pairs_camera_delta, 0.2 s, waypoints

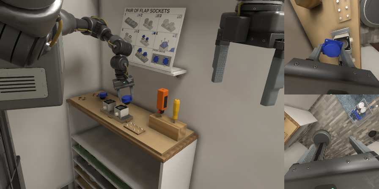R 174 -16 358, -5 93 35, 32 35 -88, 110. L -89 18 1143, 14 88 46, -95 25 -19, 59. Base. Camera 570, 5 -93 -35

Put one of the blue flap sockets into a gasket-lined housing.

R: position x=+0 y=+0 z=+0 | L: position x=-19 y=+2 z=-9 rotation rx=-5.8 ry=-18.6 rz=-1.7 grip=-10 | base forward=+0 left=+0 turn_left=+0.0
